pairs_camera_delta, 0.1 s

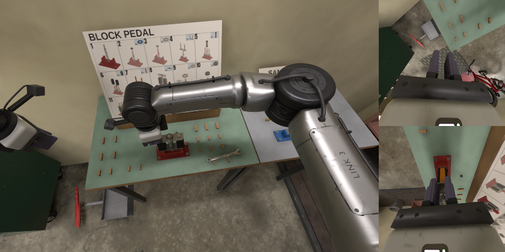R -110 36 523, 0 50 87, -26 -84 48, 15. L -387 37 449, 9 36 93, 85 46 -26, 15. Base. Head -8 60. Camera 611, 0 -50 -87

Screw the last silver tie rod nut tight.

R: position x=+4 y=+6 z=-2 rotation rx=+0.0 ry=-15.4 rz=-26.9 | L: position x=+0 y=+0 z=+1 | base forward=+0 left=+0 turn_left=+0.0
